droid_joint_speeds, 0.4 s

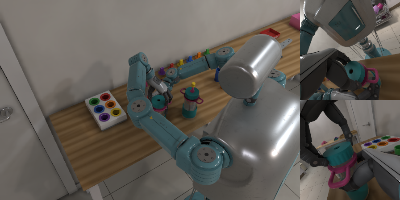R joints 82 30 -105 74 -15 46 149, 456 -9 952, -65 59 -47, 67 74 0, 59, tips 15 7 125, 21 79 125, 4 82 125. L joints 91 -2 -77 50 114 -107 -103, 456 -14 1033, 0 -2 -100, 94 33 -1, 61, tips 15 -7 124, 21 -84 125, 4 -83 125. Torso joints 325. Base. Camera -84 649 1917, 47 -52 -72, -75 -67 -1

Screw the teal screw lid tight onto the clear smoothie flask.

[0.00, 0.00, 0.00, 0.00, 0.00, 0.00, 0.00, 0.55, 0.000, 0.000, 0.000, 0.000, 0.000, 0.000, 0.000, 0.000, 0.000, 0.00, -0.01, 0.00, -0.02, 0.00, -0.01, -0.03, 0.35, -0.002, 0.074, 0.010, 0.001, -0.045, 0.005, -0.002, -0.030, 0.004, -0.001, 0.000, 0.000, 0.000]
